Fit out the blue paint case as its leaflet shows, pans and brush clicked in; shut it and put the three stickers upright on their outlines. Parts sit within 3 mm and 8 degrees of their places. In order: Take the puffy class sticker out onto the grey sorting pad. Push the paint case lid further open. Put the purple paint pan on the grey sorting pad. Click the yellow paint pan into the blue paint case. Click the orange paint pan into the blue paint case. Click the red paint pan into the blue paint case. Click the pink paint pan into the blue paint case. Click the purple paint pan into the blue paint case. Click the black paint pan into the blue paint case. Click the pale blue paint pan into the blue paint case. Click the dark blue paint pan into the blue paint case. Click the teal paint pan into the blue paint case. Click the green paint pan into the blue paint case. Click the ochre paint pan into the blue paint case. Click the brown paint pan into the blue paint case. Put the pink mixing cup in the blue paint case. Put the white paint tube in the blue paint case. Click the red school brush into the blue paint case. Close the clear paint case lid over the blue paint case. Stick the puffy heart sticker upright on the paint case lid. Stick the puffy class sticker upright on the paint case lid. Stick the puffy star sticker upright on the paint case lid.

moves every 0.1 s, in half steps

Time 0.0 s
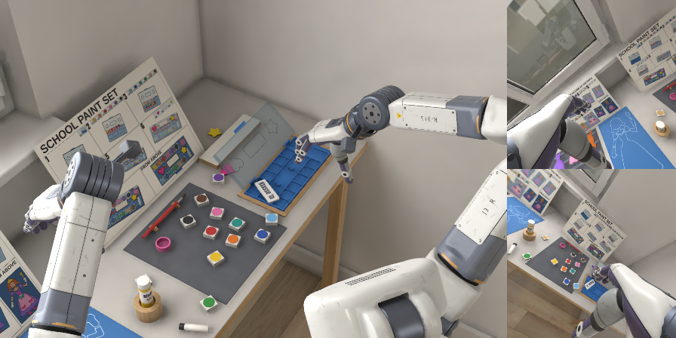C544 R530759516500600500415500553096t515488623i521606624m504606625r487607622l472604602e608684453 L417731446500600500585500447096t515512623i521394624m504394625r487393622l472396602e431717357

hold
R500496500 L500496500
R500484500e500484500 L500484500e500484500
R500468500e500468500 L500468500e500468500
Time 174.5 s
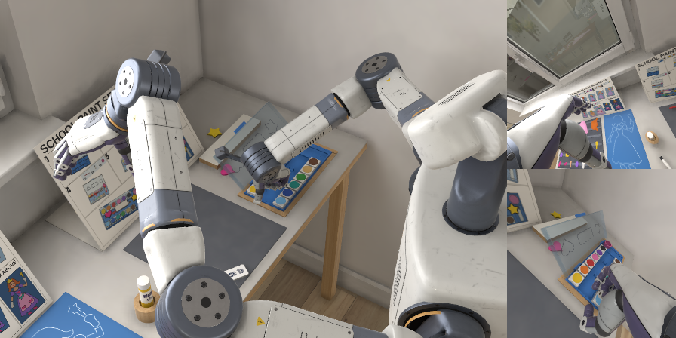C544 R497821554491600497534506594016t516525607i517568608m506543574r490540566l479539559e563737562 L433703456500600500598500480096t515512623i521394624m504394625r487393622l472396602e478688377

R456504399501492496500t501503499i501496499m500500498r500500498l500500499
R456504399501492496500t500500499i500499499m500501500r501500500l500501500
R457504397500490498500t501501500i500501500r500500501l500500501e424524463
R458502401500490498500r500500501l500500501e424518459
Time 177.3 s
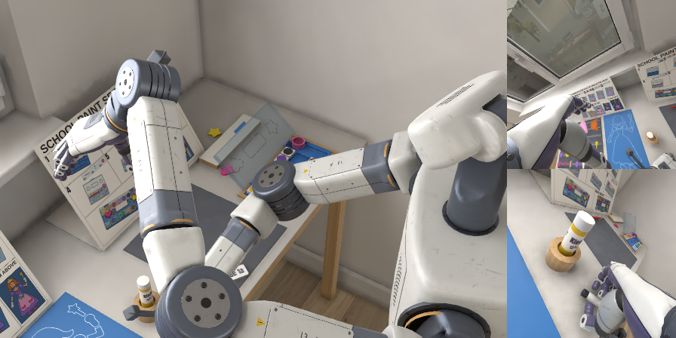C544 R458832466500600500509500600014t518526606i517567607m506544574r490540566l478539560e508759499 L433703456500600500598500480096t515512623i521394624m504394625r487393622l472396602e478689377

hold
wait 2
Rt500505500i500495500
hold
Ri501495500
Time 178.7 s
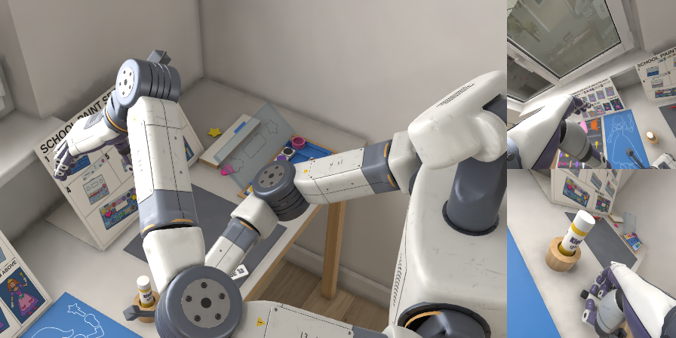C544 R458832466500600500509500600003t518533607i518558608m506544572r490540564l478539559e508759499 L433703456500600500598500480096t515512623i521394624m504394625r487393622l472396602e478689377

R500498500t500506497i501494497m500500497r500500497
R500494500m500500497r500500497l501501497
R500490500m500500497r500500497
R501482504500502500500m500500497r500500497l500500498
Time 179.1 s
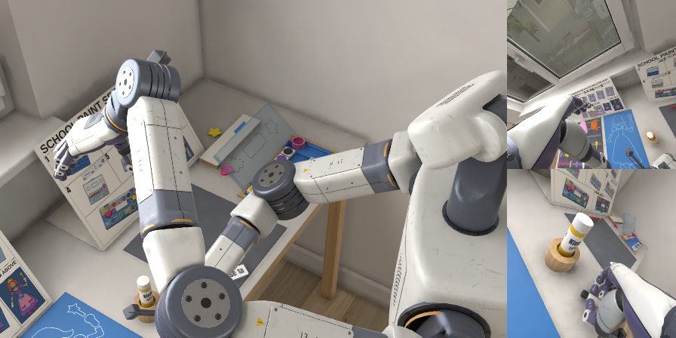C544 R458830466500600500509500600002t517533607i518558609m506544569r490540561l479540555e508759499 L433703456500600500598500480096t515512623i521394624m504394625r487393622l472396602e478689377

R504472509m500500497r500500497l500500498
R512470526500504500500
R526478552500506500500m500500497r500501497l500501498e513486561
R537486576500506498500e523488579
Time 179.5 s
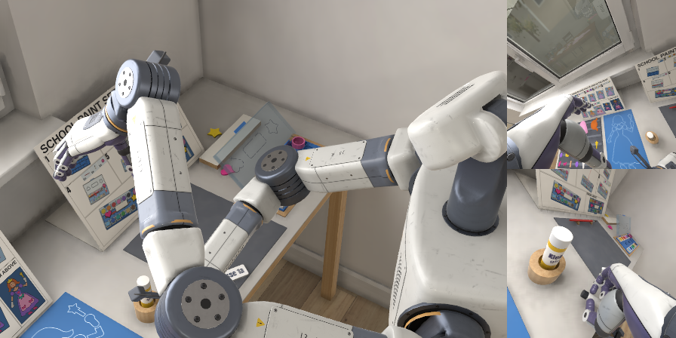C544 R462825474499600500512500599002t517533607i518558609m506544565r490541558l479540553e509756507 L433703455500600500598500480096t515512623i521394624m504394625r487393622l472396602e478689377

R546494588500508498500e536492588
R549498594500510500500m500501498r499501499l500501499e544494589
R550500598500508500500e549492585
R548500596500508500500e552488581
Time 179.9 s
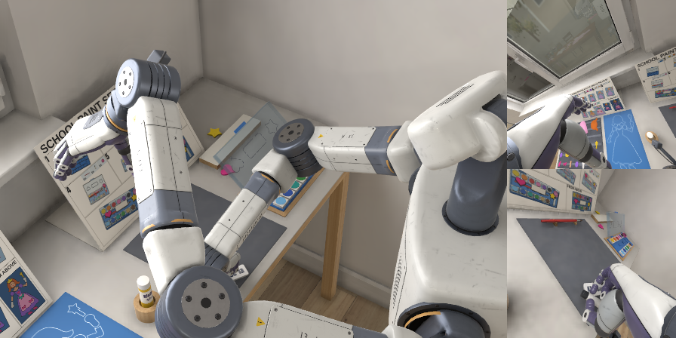C544 R472824494500600500518500598003t517533607i518558609m506545563r490542556l478542552e518754526 L433703456500600500598500480096t515512623i521394624m504394625r487393622l472396602e478689377

R547500594500510498500r500502499e555486574
R547500594500510498500e558484569
R548498596500508500500e562480568
R549500594502508500500e563478562
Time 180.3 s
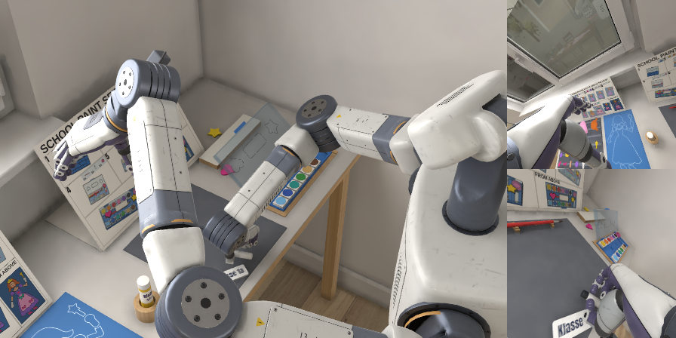C544 R482824514500600500524500597003t517533607i518558609m506545563r490543556l478542551e531751542 L433703456500600500598500480096t515512623i521394624m504394625r487393622l472396602e478689377

R550500596502508498500
R547500594500510498500
R547498594500510500500
R550498596500508500500
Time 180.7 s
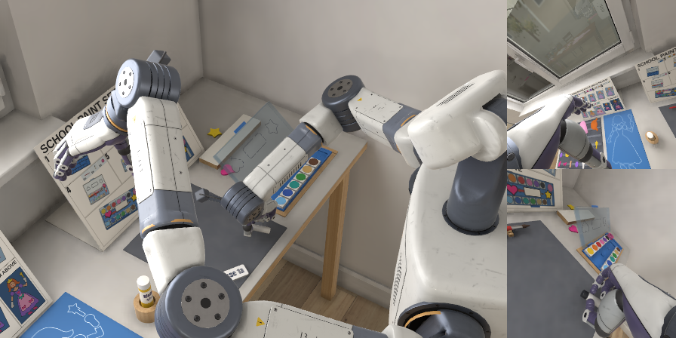C544 R493824535500600500531500595003t517533607i518558609m506545563r490543556l478542551e545746553 L433703456500600500598500480096t515512623i521394624m504394625r487393622l472396602e478688377

R550498596500508500500e568466540
R547498594500508500500e563466533
R547498594500508500500e564468529
R549500594502508500500e562474523
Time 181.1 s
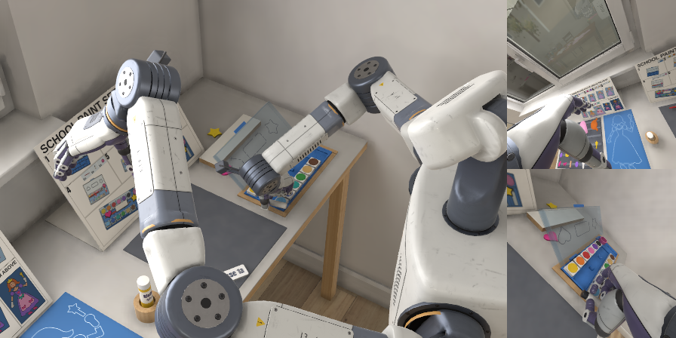C544 R504824555500600500536500593003t517533607i518558609m506545563r490543556l478542551e560739560 L433703456500600500598500480096t515512623i521394624m504394625r487393622l472396602e478689377

R550500596502510500500e560472520
R548498596500510500500e552472515
R548498596500508500500
R547500592500508500500
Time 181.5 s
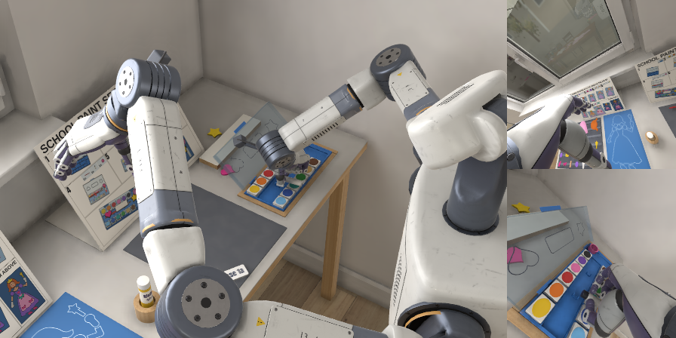C544 R514824575501600500542500591003t517533607i518558609m506545563r490543556l478542551e571733564 L433703456500600500598500480096t515512623i521394624m504394625r487393622l472396602e478688377

R549498594500510500500
R549498594500510500500
R548498596502508502500
R547500592502508502500
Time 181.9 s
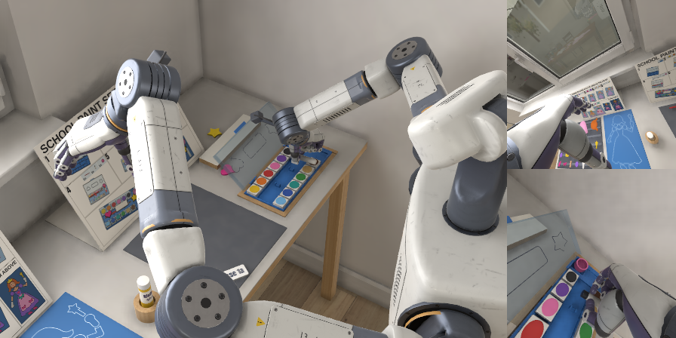C544 R524824596500600500549500587003t517533607i518558609m506545563r490543556l478542551e580730565 L433703456500600500598500480096t515512623i521394624m504394625r487393622l472396602e478689377

R545502586500508500500
R536510570500506500500
R523518548
R511518524502502500500
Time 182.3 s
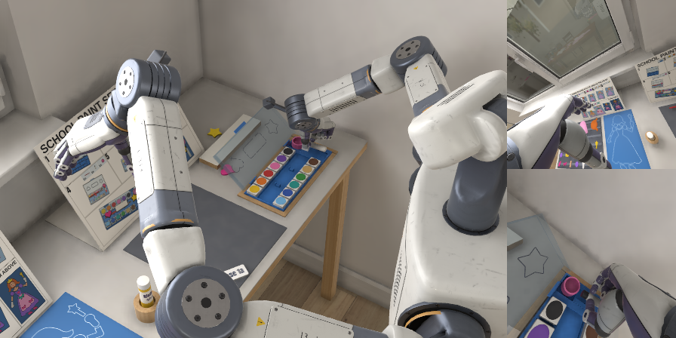C544 R531826609500600500552500586003t517533607i518558609m506545563r490543556l478542551e582729565 L433703456500600500598500480096t515512623i521394624m504394625r487393622l472396602e478689377

R504510509
hold
R502500500500500500500
hold
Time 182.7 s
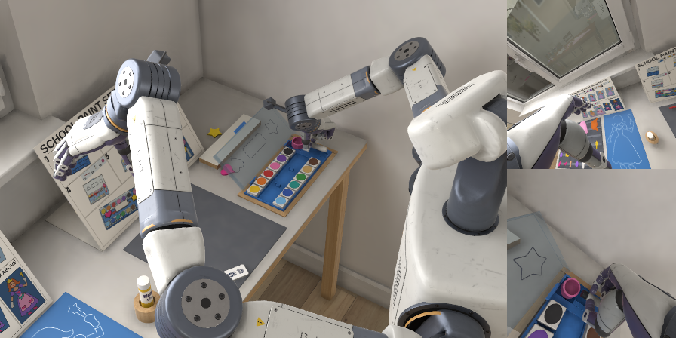C544 R532827609500600500552500585003t517533607i518558609m506545563r490543556l478542551e581730565 L433703456500600500598500480096t515512623i521394624m504394625r487393622l472396602e478689377

R502504498500504500500t501505498i501493496l500500499
R503512495500508502500
R503516495500510502500
R502514498
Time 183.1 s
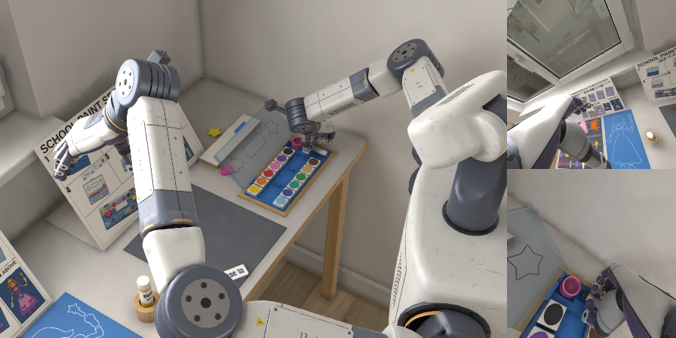C544 R532829609499600500557500582003t518532608i518557608m506545563r490543556l478542551e581731565 L433703456500600500598500480096t515512623i521394624m504394625r487393622l472396602e478688377

R500510500
R500508500
hold
hold
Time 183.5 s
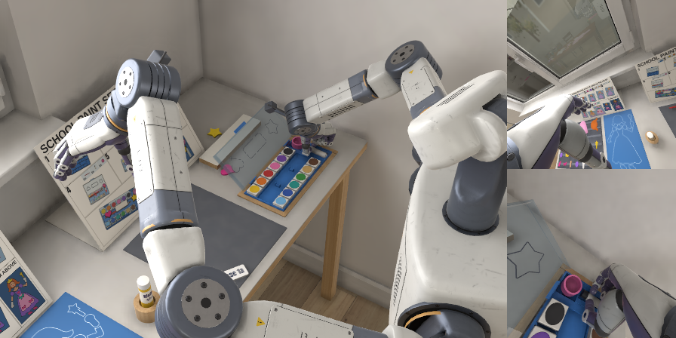C544 R532831608499600500557500582003t518532608i518557608m506545563r490543556l478542551e580732565 L433703456500600500598500480096t515512623i521394624m504394625r487393622l472396602e478688377

R500500500498500500500t500504498i501496498
Rt500501499i500499499
Rt500499500i500501500
Rt500496500i500503500
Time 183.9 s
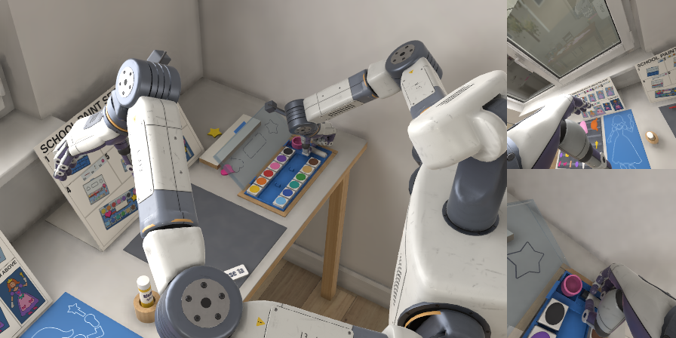C544 R532831608499600500557501582004t518532607i518557608m506545563r490543556l478542551e580732565 L433703456500600500598500480096t515512623i521394624m504394625r487393622l472396602e478689377

Rt500494500i499505500
Rt500494500i499510500m500499505r500498504l501499504
Rt499497499m500498507l500499503
Rm500498507r500498507l501498505
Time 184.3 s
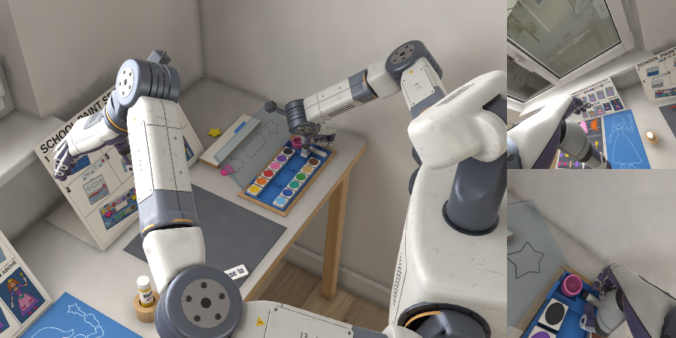C544 R532831608499600500557501582014t517526607i517567608m506543568r490541559l478540554e580732565 L433703456500600500598500480096t515512623i521394624m504394625r487393622l472396602e478689377

Ri500501500m500500506r500499504l500499503
Rm500501504r500500504
Rm500501503r500500502l500500502
Rr500500502
Rr500500502l501500502
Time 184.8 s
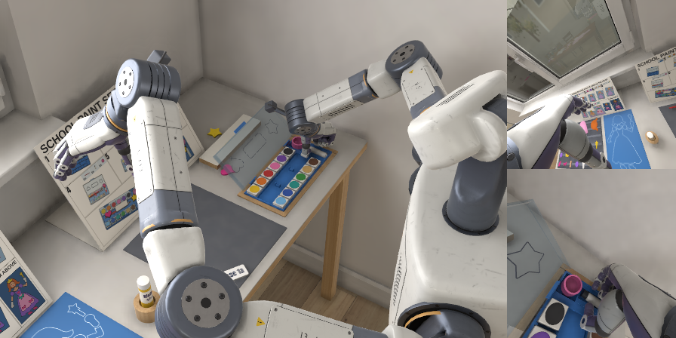C544 R532831608499600500557501582015t517526606i517568608m506544574r490541564l478539557e580732565 L433703456500600500598500480096t515512623i521394624m504394625r487393622l472396602e478689377

R498496500500498500500t500501500i500499500r500499502l501500502
R494478491500492500500t500503499i500497499m500500499r500499500l501500501
R487460478500486500500t500501500i500499500m500500501r500500501l500500501
R475464458500476500500t500502499i500498499m500500499r500500499
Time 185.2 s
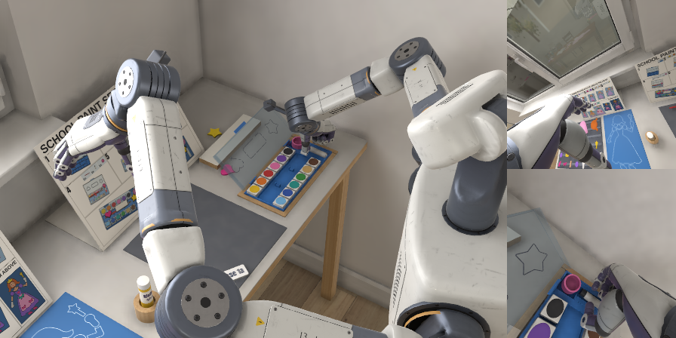C544 R531826606499600500552501585012t517527606i517566608m506543574r490540566l479539559e582729565 L433703456500600500598500480096t515512623i521394624m504394625r487393622l472396602e478689377

R464480440500466500500t500499500i500499500m500500501r500500501
R456492428500462500500t500501499i500497499m500500499r500500499
R453498426500462500500t500500501i500500501m500500501r500500501
R453500424500462500500
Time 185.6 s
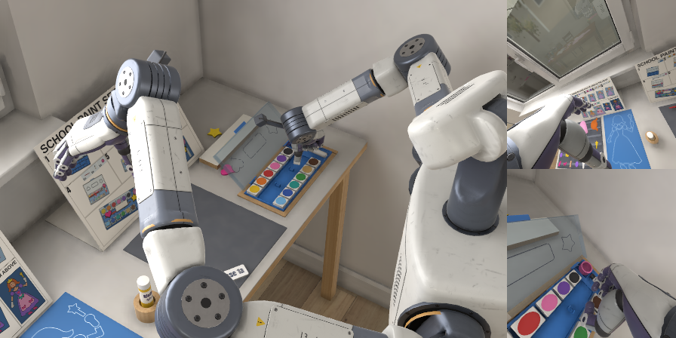C544 R522823592499600500528500596010t517528606i518564607m506543574r490540566l479539560e584728565 L433703456500600500598500480096t515512623i521394624m504394625r487393622l472396602e478689377

R455500426500462500500e488500501
R457498425500462500500
R453498426500462500500r500500499
R451500427500460500500
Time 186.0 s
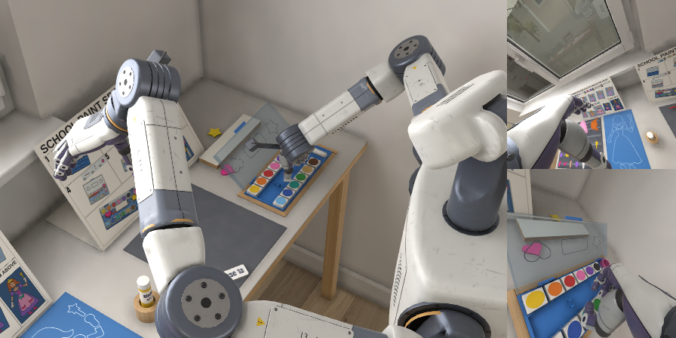C544 R512823577500600500500500600011t517528607i518565608m506543574r490540567l479539560e580729565 L433703456500600500598500480096t515512623i521394624m504394625r487393622l472396602e478688377

R446500432500462500500
R434500441498462500500
R420498450498462500500
R406498461500462500500e443516492
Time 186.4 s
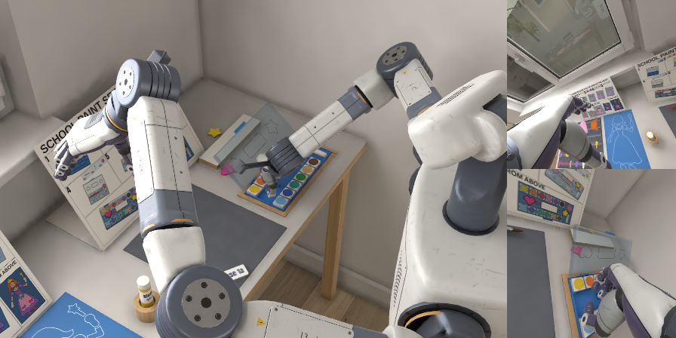C544 R498823564500600499472500596011t517528607i518565608m506543574r490540566l479539560e574733564 L433703456500600500598500480096t515512623i521394624m504394625r487393622l472396602e478688377

R397498467500464500500
R393498470500464500500
R395500470500464500500
R396498472500464502500
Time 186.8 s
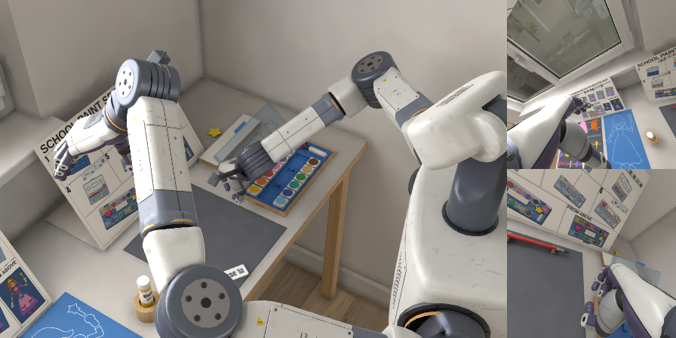C544 R476823557501600500447501585011t517528607i518565608m506543574r490540566l479539560e559737561 L433703456500600500598500480096t515512623i521394624m504394625r487393622l472396602e478689377

R396498472500464502500
R396498472500464502500e430508472
R396498472500464502500
R398500471500464500500
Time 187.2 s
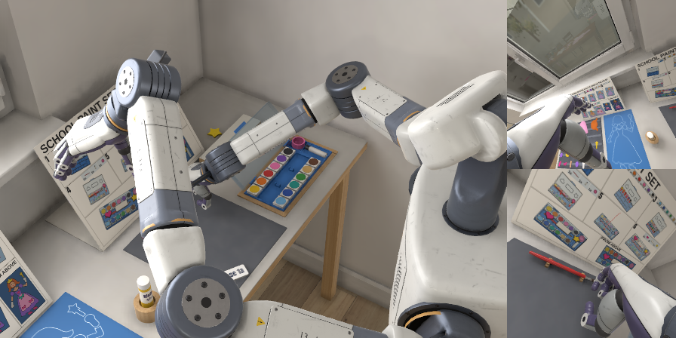C544 R453822551500600500426500567011t517528607i518565608m506543574r490540566l479539560e545739555 L433703456500600500598500480096t515512623i521394624m504394625r487393622l472396602e478688377

R408504473500468500500
R431512482500476502500
R455520489500486502500
R481518496500494502500
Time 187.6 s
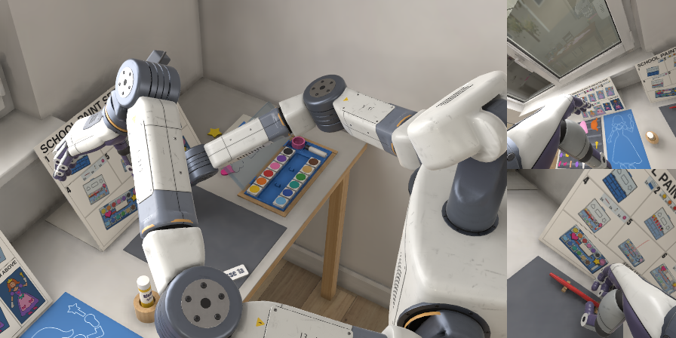C544 R438825547501600500415500553011t517528607i518565608m506543574r490540566l479539560e533743547 L433703456500600500598500480096t515512623i521394624m504394625r487393622l472396602e478689377

hold
hold
R500500500500500500500
R500500500
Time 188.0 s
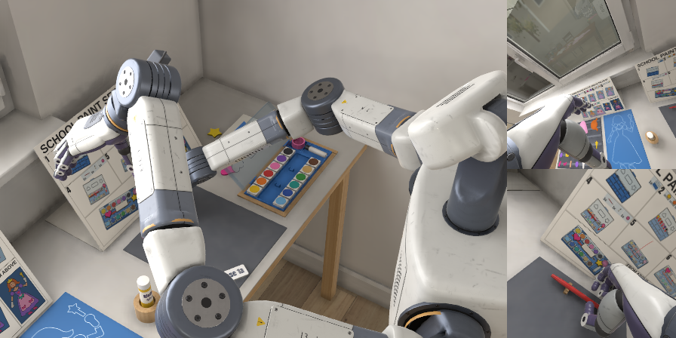C544 R437826547500600500415500552011t517528607i518565608m506543574r490540566l479539560e533743547 L433703456500600500598500480096t515512623i521394624m504394625r487393622l472396602e478689377

hold
hold
R500500500e506512499
Re512528497
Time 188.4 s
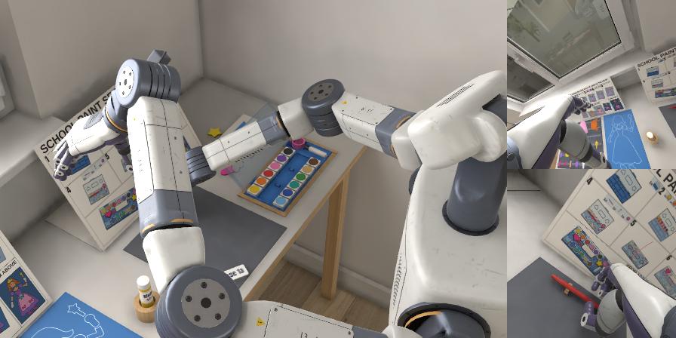C544 R437825546500600500415500552011t517528607i518565608m506543574r490540566l479539560e533744547 L433703456500600500598500480096t515512623i521394624m504394625r487393622l472396602e478689377

Re515538495
Re517540492
Re516540490
Re516542488
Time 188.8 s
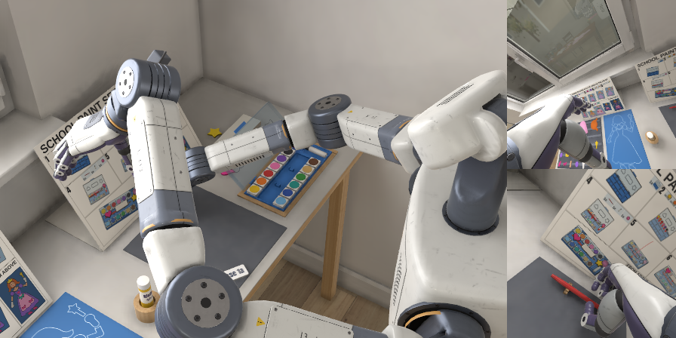C544 R437826547500600500415500552011t517528607i518565608m506543574r490540566l479539560e537752545 L433703456500600500598500480096t515512623i521394624m504394625r487393622l472396602e478688377

Re515540486
Re513540483
Re512542479
Re509542477
